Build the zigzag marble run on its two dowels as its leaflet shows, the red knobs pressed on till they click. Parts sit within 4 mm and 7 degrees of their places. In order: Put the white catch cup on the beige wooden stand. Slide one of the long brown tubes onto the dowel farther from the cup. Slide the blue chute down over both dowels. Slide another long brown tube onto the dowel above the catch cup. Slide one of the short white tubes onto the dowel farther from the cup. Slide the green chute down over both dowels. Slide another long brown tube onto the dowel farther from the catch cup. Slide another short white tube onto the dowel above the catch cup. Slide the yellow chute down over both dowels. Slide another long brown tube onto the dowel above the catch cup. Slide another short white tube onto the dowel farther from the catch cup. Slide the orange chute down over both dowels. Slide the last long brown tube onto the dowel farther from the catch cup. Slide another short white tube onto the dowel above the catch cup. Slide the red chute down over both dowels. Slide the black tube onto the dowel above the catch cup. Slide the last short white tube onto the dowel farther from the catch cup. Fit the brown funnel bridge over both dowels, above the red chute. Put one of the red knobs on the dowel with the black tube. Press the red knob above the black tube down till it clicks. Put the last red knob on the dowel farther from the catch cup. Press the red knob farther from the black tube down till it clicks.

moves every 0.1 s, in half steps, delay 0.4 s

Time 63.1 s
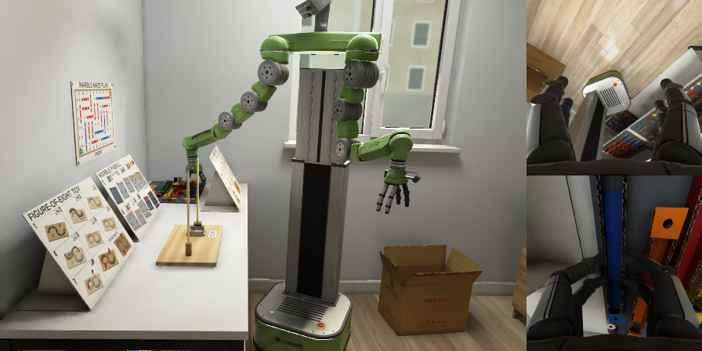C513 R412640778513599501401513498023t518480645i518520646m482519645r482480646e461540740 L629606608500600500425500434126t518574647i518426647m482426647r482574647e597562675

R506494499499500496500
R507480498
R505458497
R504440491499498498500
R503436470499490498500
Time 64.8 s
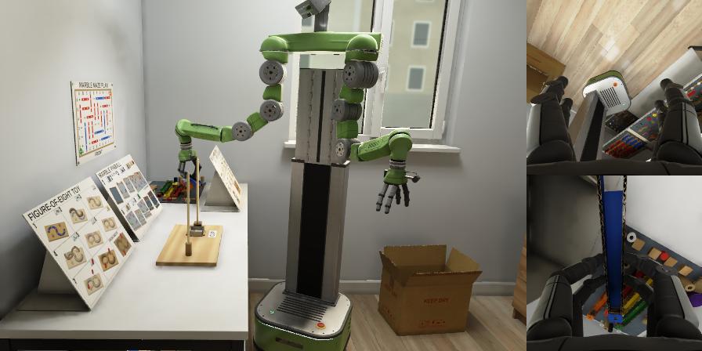C513 R410613735512599510416515447023t518480645i518520646m482520645r482480646e479550714 L629606608500600500425500434126t518574647i518426647m482426647r482574647e597562675

R515438386498442500500e509490469
R518438391498442500500
R519438395498442500500
R522438398498442500500e506462473 Le500502500
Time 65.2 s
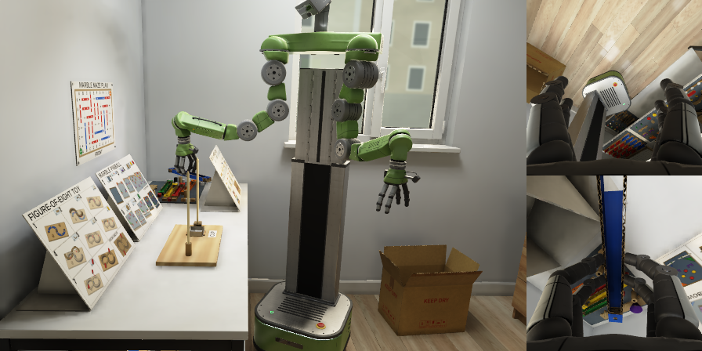C513 R411601710507599514443516420023t518480645i518520646m482520645r482480646e483548706 L629606608500600500425500434126t518574647i518426647m482426647r482574647e597562675

R524438399498442500500e508450473 Le500504500
R528440402500442500500e510446474 Le500504500
R531440405500442500500e508452473 Le500504500
R533442405498442500500e508456475 Le500504498
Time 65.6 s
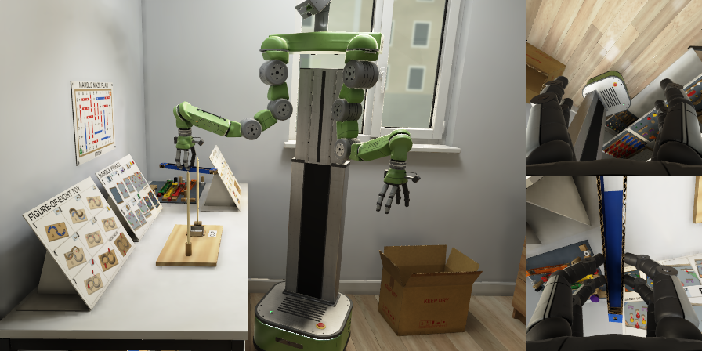C513 R414589687500599516480515403023t518480645i518520646m482520645r482480646e486545700 L629606608500600500425500434126t518574647i518426647m482426647r482574647e597562675

R534446407498442500500
R536448408498442500500
R540450409498442500500
R543454407498442500500
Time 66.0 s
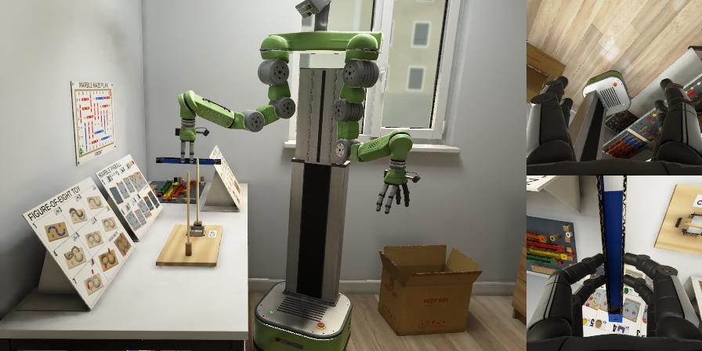C513 R419576666493599515522516404023t518480645i518520646m482520645r482480646e488535694 L629606608500600500425500434126t518574647i518426647m482426647r482574647e597563675

R547460408498442500500
R549464407496444499500
R553470408496444499500
R558478405498442500500
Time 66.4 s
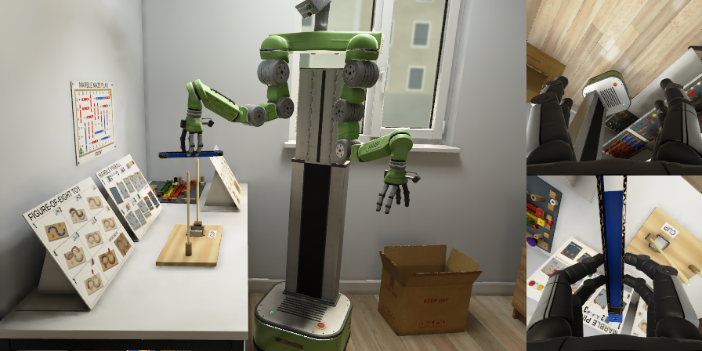C513 R427565646487599510560516422023t518480645i518520646m482520645r482480646e489529688 L629606608500600500425500434126t518574647i518426647m482426647r482574647e597563675

R562486404498442500500
R566494405496446499500
R562500412496452499500
R548504435498464500500
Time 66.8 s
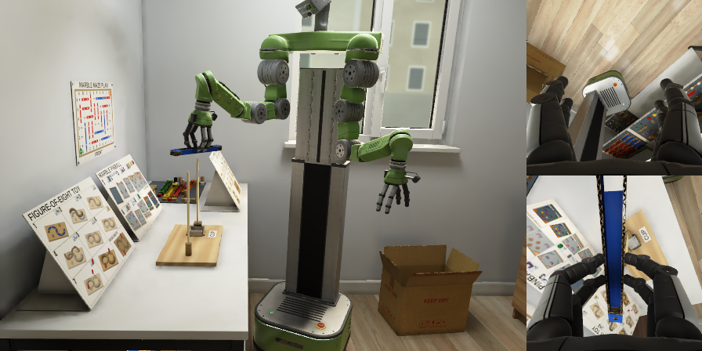C513 R437558626485599503587515453023t518480645i518520646m482520645r482480646e490526680 L629606608500600500425500434126t518574647i518426647m482426647r482574647e597563675

R530504460498476500500
R516504483496488499500
R507500496
hold
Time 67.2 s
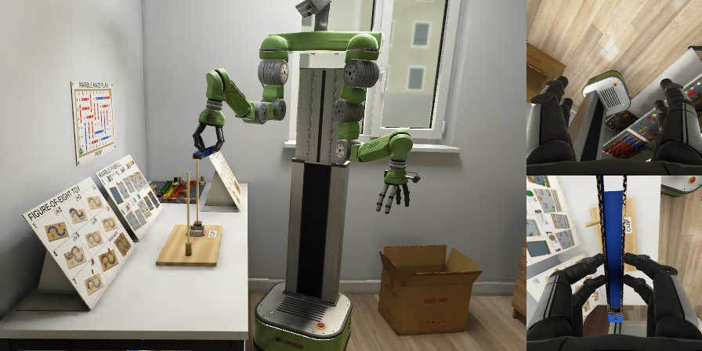C513 R450556605485599496598514490023t518480645i518520646m482520645r482480646e492525670 L629606608500600500425500434126t518574647i518426647m482426647r482574647e597563675

R500500502500500500500
hold
hold
R494498499
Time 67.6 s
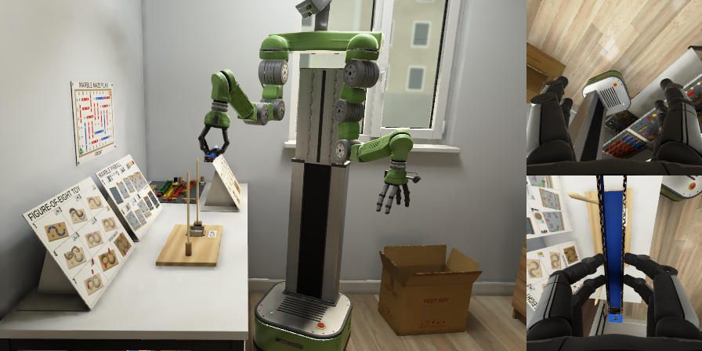C513 R454557599486599494599514501023t518480645i518520646m482520645r482480646e493526668 L629606608500600500425500434126t518574647i518426647m482426647r482574647e597563675

R485498494
R476500490
R470500489
R466500486498498500500
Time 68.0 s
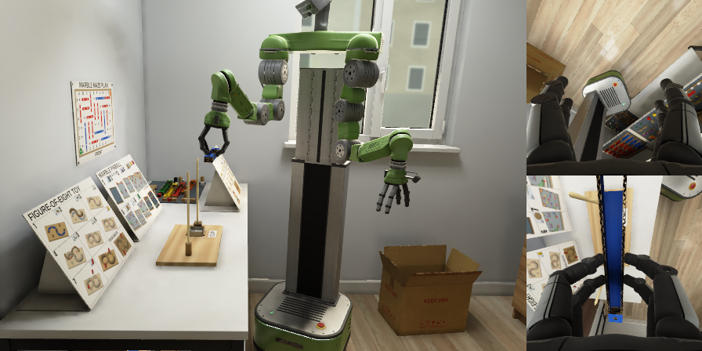C513 R454558599486599494599514501023t518480645i518520646m482520645r482480646e493526667 L629606608500600500425500434126t518574647i518426647m482426647r482574647e597563675

R466500486
R468500486
R468500486
R468500486
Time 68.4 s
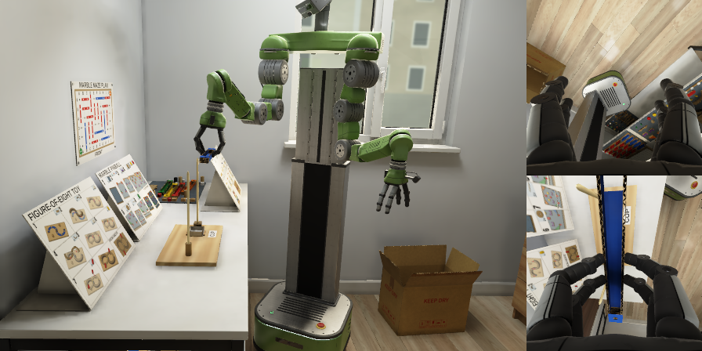C513 R450558597486599494599514501023t518480645i518520646m482520645r482480646e490525664 L629606608500600500425500434126t518574647i518426647m482426647r482574647e597563675

R472502487498500500500
R479504493
R488506497
hold
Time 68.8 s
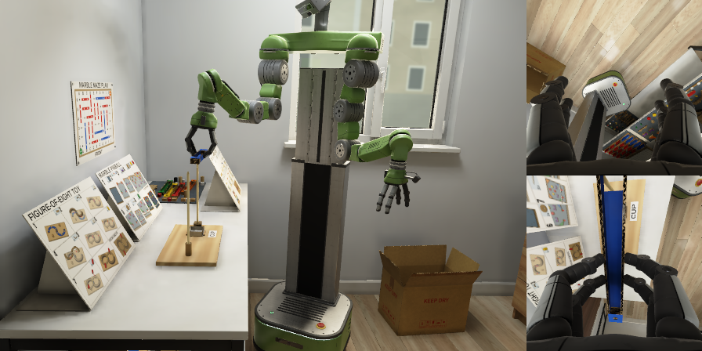C513 R443558593487599494599513502023t518480645i518520646m482520645r482480646e485524660 L629606608500600500425500434126t518574647i518426647m482426647r482574647e597563675

hold
hold
hold
hold
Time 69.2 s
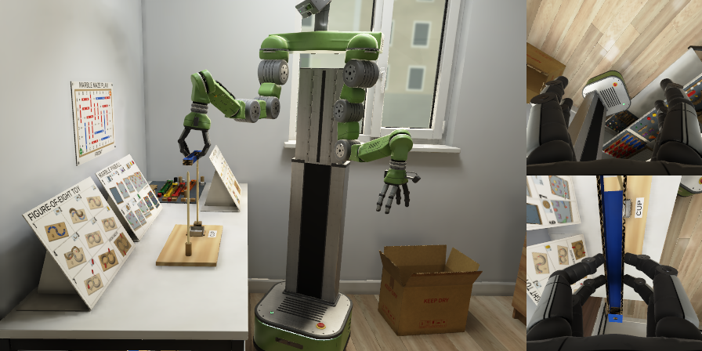C513 R438559591487599493599513502023t518480645i518520646m482520645r482480646e482523658 L629606608500600500425500434126t518574647i518426647m482426647r482574647e597563675

hold
hold
hold
hold
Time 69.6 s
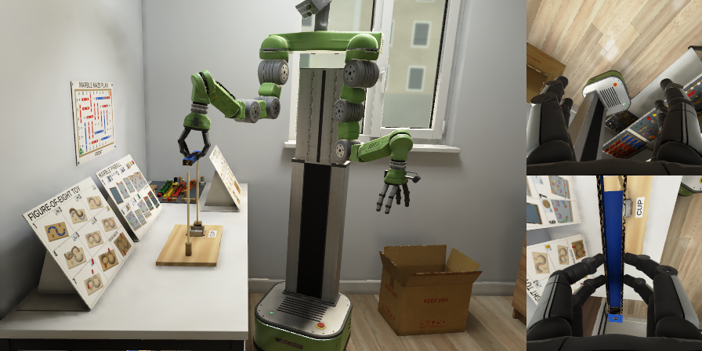C513 R438559591487599493599513502023t518480645i518520646m482520645r482480646e482523658 L629606608500600500425500434126t518574647i518426647m482426647r482574647e597563675

R501500504
R501504504502500499500
R500506502
R500508502
R501508502
R501510502t500520492i500470485r500529487
R501510502
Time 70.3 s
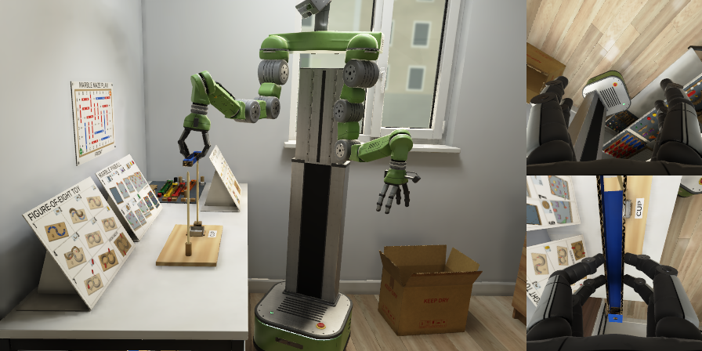C513 R438560591488599494599513502023t518480645i518520646m482520645r482480646e482523658 L629606608500600500425500434126t518574647i518426647m482426647r482574647e597563675

R501510502
R501510502
R501510504
R499510506
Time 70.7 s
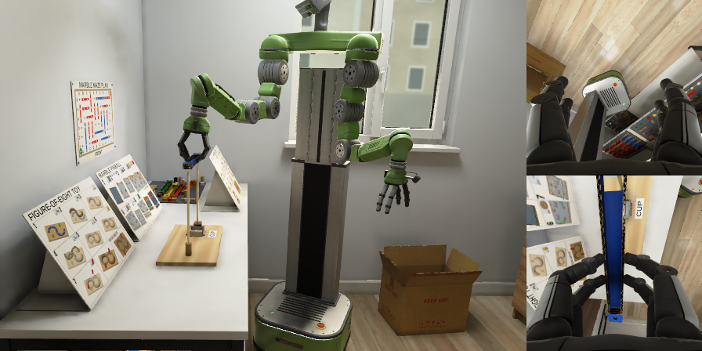C513 R438562591488599494599512502023t518480645i518520646m482520645r482480646e482524658 L629606608500600500425500434126t518574647i518426647m482426647r482574647e597563675

R499512506
R501512506
R499498504
R499494506
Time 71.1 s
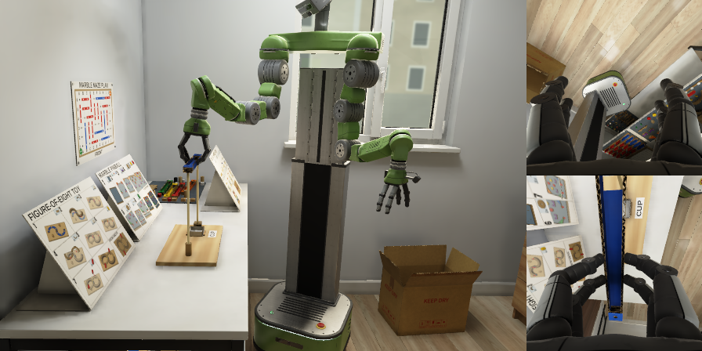C513 R438564590488599494599513502023t518480645i518519645m482520645r482480646e482525658 L629606608500600500425500434126t518574647i518426647m482426647r482574647e597563675

hold
hold
hold
hold
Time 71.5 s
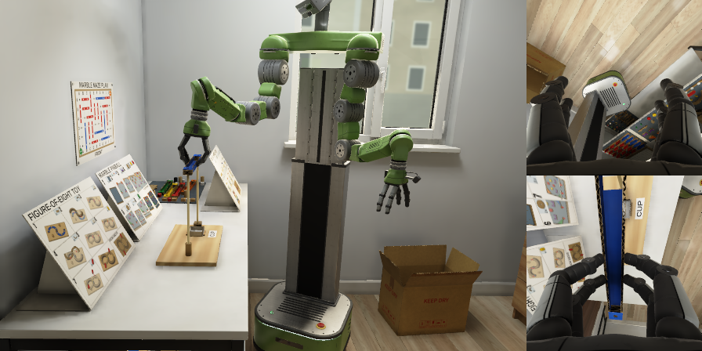C513 R438565590487599495599513503023t518480646i518519645m482519646r482480646e482525658 L629606608500600500425500434126t518574647i518426647m482426647r482574647e597563675

Rt500519492i500472487m500471487r500529487
R501502506
R501504506
R501508506i500473487m500472487r500528487
R501510506
R501510506498498501500
